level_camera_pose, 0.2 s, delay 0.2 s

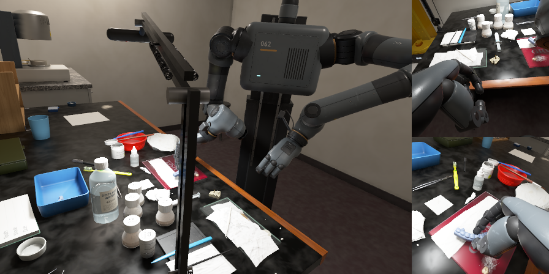R -52 416 750, -15 93 -33, -81 8 58, 0, tips 17 36 123, 24 57 124, 6 44 68, -13 41 60. L 217 388 704, -29 90 32, 58 -10 81, 3, tips 17 -33 108, 25 -60 109, 6 -44 75, -13 -40 67. Camera 454, 3 37 93, 100 -7 0
R487604437485593467419508558000t500500500i500500500m500500500r500500500 L554597426471590532558490581003t500500500i500500500m500500500r500500500

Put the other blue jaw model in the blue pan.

R487602437t501503499i500496499m500500501
